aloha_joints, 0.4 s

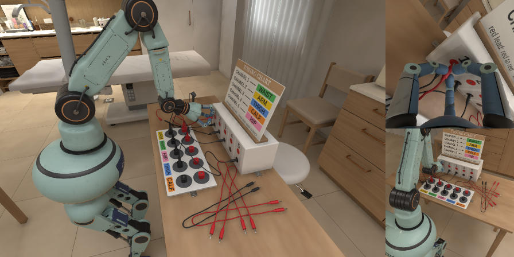R joints -12 32 136 5 -55 71, 512 98 88, 85 11 -51, 27 -93 24, 11, tips 0 -12 132, 12 7 131, -13 7 132. Torso joints 272. Base. Camera 232 -704 612, 18 80 -57, 97 -24 -2
[-0.206, 0.561, 2.370, 0.092, -0.961, 1.244, 0.08, 0.000, -0.012, 0.132, 0.012, 0.007, 0.131, -0.013, 0.007, 0.132, 0.272, 0.000, 0.000, 0.000]

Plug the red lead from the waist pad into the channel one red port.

[-0.205, 0.562, 2.361, 0.097, -0.963, 1.245, 0.05, 0.000, -0.009, 0.130, 0.012, 0.007, 0.131, -0.012, 0.005, 0.131, 0.272, 0.000, 0.000, 0.000]
